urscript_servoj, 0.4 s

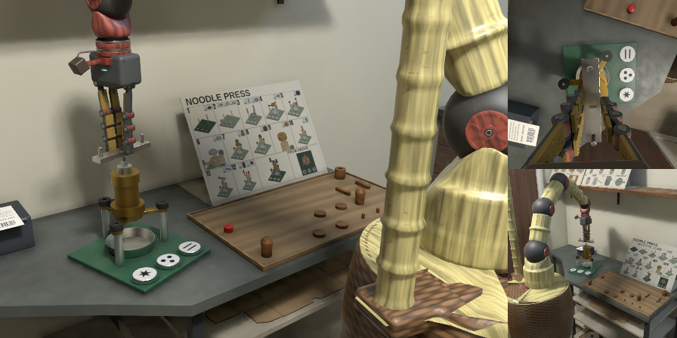R joints -36 26 22 73 0 58 96, 576 397 1052, 0 0 -100, -86 -51 0, 24. Torso joints 264. Base. Camera -429 566 1372, 85 -39 -35, -41 -91 1
servoj([-0.6287, 0.4540, 0.3862, 1.2799, -0.0040, 1.0138, 1.6682])
rq_move(209)
set_torso([0.264])
set_base([0.000, 0.000, 0.0000])

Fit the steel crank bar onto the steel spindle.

servoj([-0.6230, 0.4449, 0.3945, 1.2920, 0.0117, 0.9928, 1.6457])
rq_move(255)
set_base([0.000, 0.000, 0.0001])
